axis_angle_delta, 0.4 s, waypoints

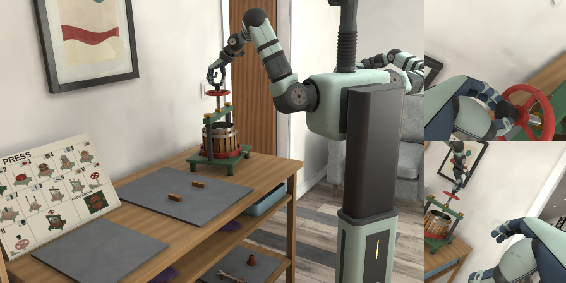R 427 -297 353, 6 66 -74, 59 58 56, 60, tips 13 3 105, 20 76 105, 5 76 105, -8 34 55. L 505 314 381, -1 1 -100, -70 -71 0, 23, tips 14 -21 104, 19 -57 105, 4 -55 104, -8 -34 52. Base. Camera -1069 942 643, 89 -34 -30, -37 -93 -5

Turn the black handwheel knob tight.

right position: 0.0 0.1 0.0; rotation: -0.85 0.51 -0.15 0.1; gripper: 6.1; thumb: 0.0 0.0 0.0; index: 0.0 0.0 0.0; middle: 0.0 0.0 0.0; ring: 0.0 0.0 -0.1
left position: 0.0 0.1 0.0; rotation: -0.02 0.01 -1.00 47.6; gripper: 0.8; thumb: 0.0 -1.7 -0.5; index: -0.1 1.0 -0.2; middle: 0.1 0.7 -0.2; ring: 0.0 0.0 -0.3
base: 0.0 0.0 0.0
